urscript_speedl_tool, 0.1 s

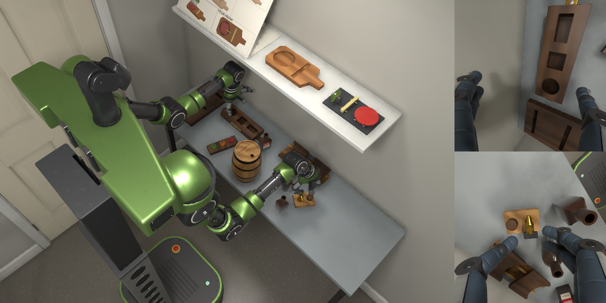R 321 1478 768, 0 100 0, -99 -1 -12, 34, tips 0 -26 145, 12 25 146, -12 25 146. L 58 1455 1225, 34 88 33, -63 48 -61, 126, tips 0 75 145, 12 -74 147, -12 -74 147. Base. Camera 1617, 0 84 54, 100 0 0

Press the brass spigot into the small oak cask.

speedl(in_tool([0.000, 0.000, 0.000, 0.00, 0.00, 0.00]), a=5) # right
rq_move(186) # right
set_thumb([0.000, 0.000, 0.000]) # right
set_index([0.000, 0.000, 0.000]) # right
set_middle([0.000, 0.000, 0.000]) # right
speedl(in_tool([0.000, 0.000, 0.000, 0.00, 0.00, 0.00]), a=5) # left
rq_move(0) # left
set_thumb([0.000, 0.000, 0.000]) # left
set_index([0.000, 0.000, 0.000]) # left
set_middle([0.000, 0.000, 0.000]) # left
set_base([0.000, 0.000, 0.00])
